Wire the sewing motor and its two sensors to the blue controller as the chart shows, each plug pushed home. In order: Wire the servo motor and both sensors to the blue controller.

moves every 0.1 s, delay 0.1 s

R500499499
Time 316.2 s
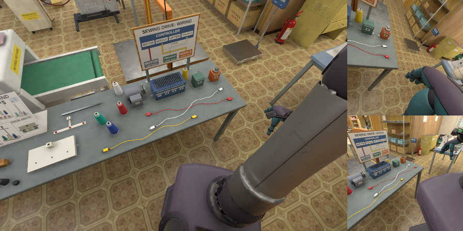C560 R611659331500600500524500597096t515488623i521606624m504606625r487607622l472604602e562536281

hold
Ri501500500r500489501l500498501
Ri502500500m501500500r500458494l502476507
Ri502500500m502500500r502437467l506446496
Rm502500500r503451448l507440468
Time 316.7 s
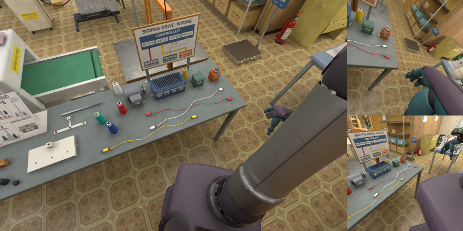C560 R611659331500600500524500597096t515488623i523605624m505606625r487575619l473588608e562536281

Rl505463455
Rl501490466
Rl500500486
Rr500500498l500502495
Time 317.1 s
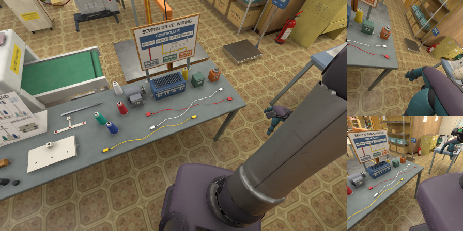C560 R611659331500600500524500597096t515488623i523606624m506606625r490540571l479538564e561536281

Rr500501496l500501497 B502498503
B509493512
Rr500500498 B518487525
Rr500500499 B528480538
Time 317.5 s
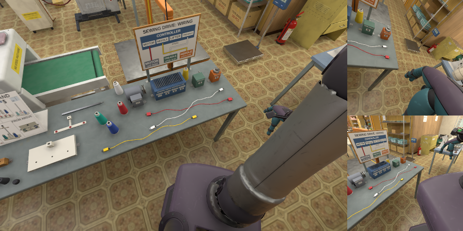C560 R611659331500600500524500597096t515488623i523606624m506606625r490540567l478539560e563536283

B537474549
B545469558
B550466566
B554463572
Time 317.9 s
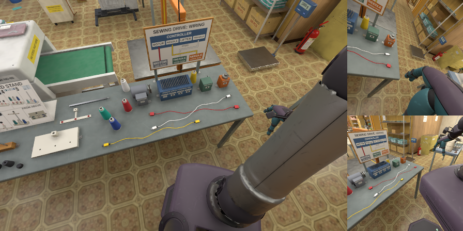C560 R611659331500600500524500597096t515488623i523606624m506606625r490540566l478539560e563536284

B557462576
B559461578
B558462576
R499500500 B555463573
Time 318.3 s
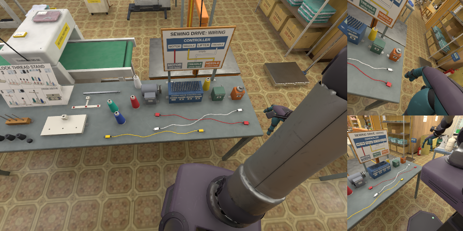C560 R611659331500600500524500597096t515488623i523606624m506606625r490540566l478539560e561536281

B550466567
B545470560
B537474550
B529479539
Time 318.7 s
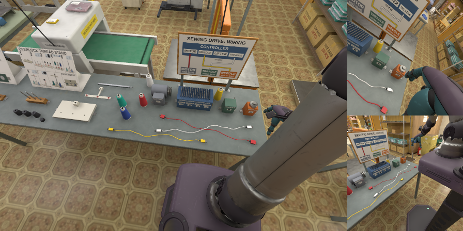C560 R610659331500600500524500597096t515488623i523606624m506606625r490540566l478539560e562536282

B520485527
B510493515
hold
hold
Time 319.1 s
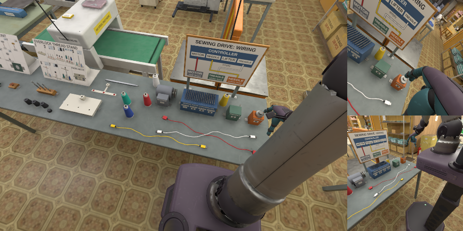C560 R610659330500600500524500597096t515488623i523606624m506606625r490540566l478539560e560536280

hold
hold
hold
hold
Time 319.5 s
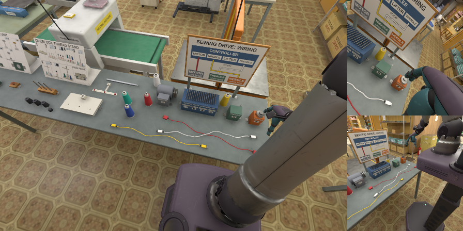C560 R611659331500600500524500597096t515488623i523606624m506606625r490540566l478539560e562536281

hold
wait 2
R499500501
R499501504502501501500
R498503508503501502500
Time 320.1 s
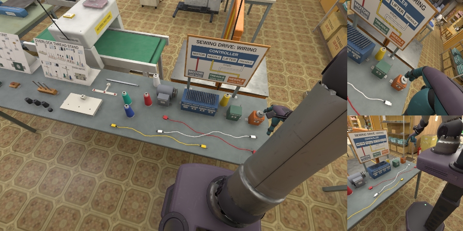C560 R610659331500600500524500597096t515488623i523606624m506606625r490540566l478539560e562536281

R498504512505502503500
R497505516506503504500
R496506521507504505500
R496508524508505506500e514509511
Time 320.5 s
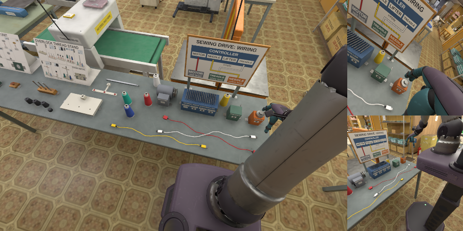C560 R610661336496600505527496596096t515488623i523606624m506606625r490540566l478539560e564538284

R496509528510506506500e517511512
R497510530511508507500e520512513
R498510532512509507500e521514515
R499511533513511508500e523516516
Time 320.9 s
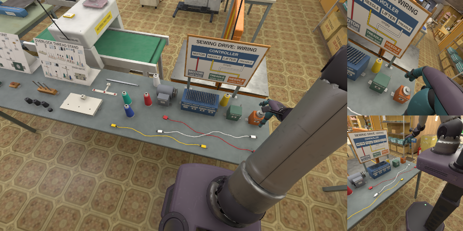C560 R608664346490598516534488593096t515488623i523606624m506606625r490540566l478539560e570541288

R501512534514513508500e524519517
R503513534514515508500e526521516
R506515533514517509500e528523516
R509517530514519509500e529526515
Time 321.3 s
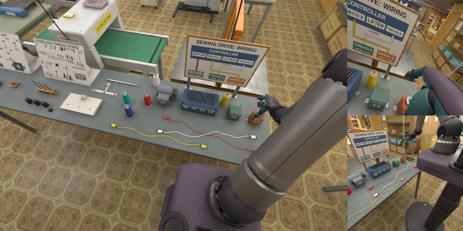C560 R608667356485594530546480586096t515488623i523606624m506606625r490540566l478539560e576546292

R512519527514521509500e530528515
R515520523513524509500e530529513
R517521519511526508500e530529511
R520521513509528508500e529529508
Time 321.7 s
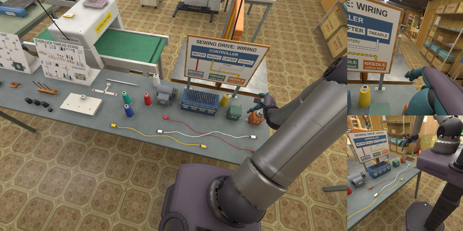C560 R612674367485586550569473567096t515488623i523606624m506606625r490540566l478539560e588557297

R522521507507529507500e528528505
R523522501505530507500e526527504
R523522495503530506500e524526502
R522523490501531506500e522525501
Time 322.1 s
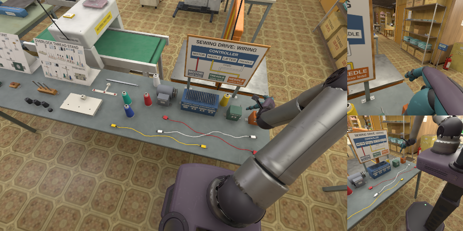C560 R620681371496580559589476539096t515488623i523606624m506606625r490540566l478539560e597566299

R521524485498530506500e521525499
R522525481495530506500e521524497
R523525478493529505500e521524496
R524524476491528504500e521525495
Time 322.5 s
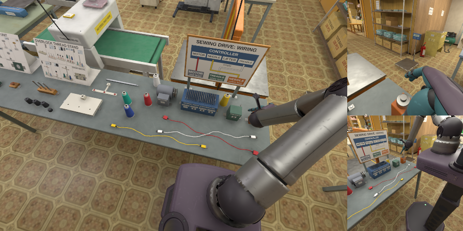C560 R627688367509581557598482511096t515488623i523606624m506606625r490540566l478539560e602572298

R522523474489526505500e519523494
R518522473487524506500e518522493
R513521473487522508500e516520493
R507520474487519509500e515519492
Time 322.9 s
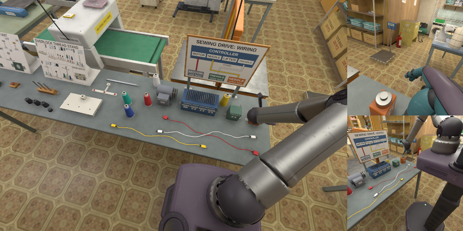C560 R635697357520589541597487480096t515488623i523606624m506606625r490540566l478539560e610581295

R503519476488517510500e513518493
R499517478488515510500e511516494
R496515481490513510500e510515495
R494513484491510509500e508512495
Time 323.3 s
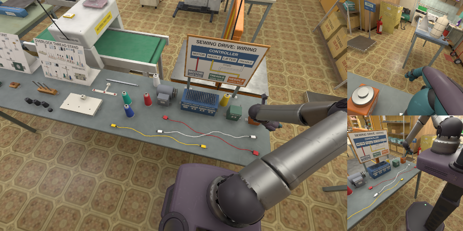C560 R636702350517595527593493465096t515488623i523606624m506606625r490540566l478539560e613585293

R493510487493508508500e507510495
R495507490495506507500
R496504493
hold
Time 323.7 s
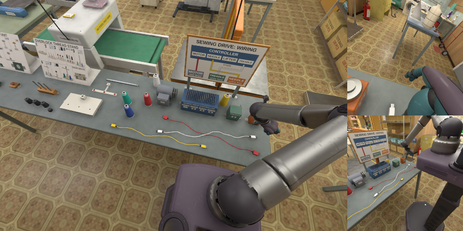C560 R634707345509598516589499455096t515488623i523606624m506606625r490540566l478539560e616589292

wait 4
R499499499
R498499498
hold
hold
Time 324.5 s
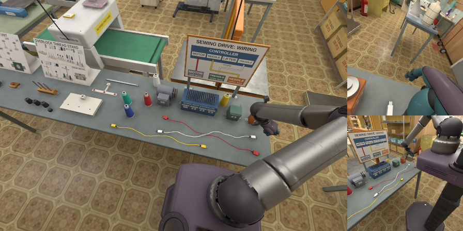C560 R634707344508598516589500454096t515488623i523606624m506606625r490540566l478539560e616589291

hold
R500501499500503500500t500502501i500497501m500498500
R500503500500507501500t500512501i500485501m500488500
R499506501500514501500t500511501m500488500
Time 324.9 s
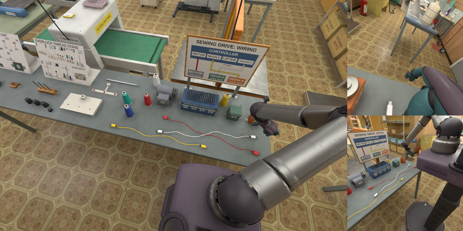C560 R634707344508598515588500452093t515492624i523599626m506602625r490540566l478539560e616590292

R499510503500520500500t500513500i501489500m500488500
R499514503500526500500t500512500i501490500m500488500
R500517504499531500500t500513500i500489500m500488500
R500518504500534500500t500514500i500489500m500488500
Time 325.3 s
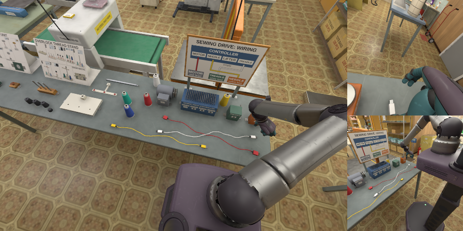C560 R634711345511598513576500434064t515507624i524585626m506587625r490540566l478539560e616594295

R500519504500535500500t500512500i500488500m500488500
R500520505500536500500t500510500i500495500m500489500
R500520505500536500500t500502500i500494500m500495500
R500520505500536500500t500502500m500496500
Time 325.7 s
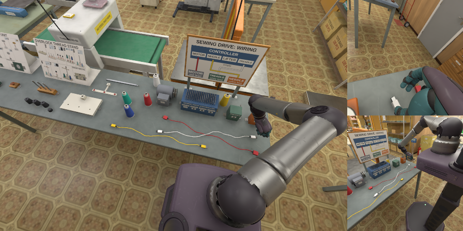C560 R634718347516598507539500408036t515521624i524573626m506572625r490540566l478539560e614609303

R500519504500535500500
R501517504500532500500t501510498i499495498m500494498r500500498l501500498
R500515504500528501500t500503499i500498499m500498499r500500499l501500499
R500511503500521501500t499500500i500501500m500501500r500500501
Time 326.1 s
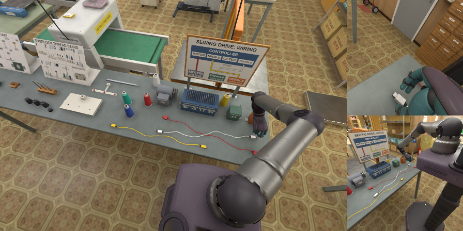C560 R635724348517599500503500400026t516527623i523567624m506568624r490540565l479539559e611621307

R500508501500515500500t499497501r500500501l500500501
hold
hold
hold
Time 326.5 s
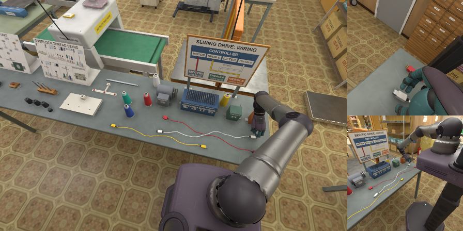C560 R635726348517599498490500401031t515524624i524570625m506570625r490540566l479539560e609625308

hold
R498502497t500501500
R496505494t501506499i500498500m500498500r500500499l500500499
R493510490t500502500r499500500l501500500
R490514486t500507499i500497500m500497500r500500499l500500499
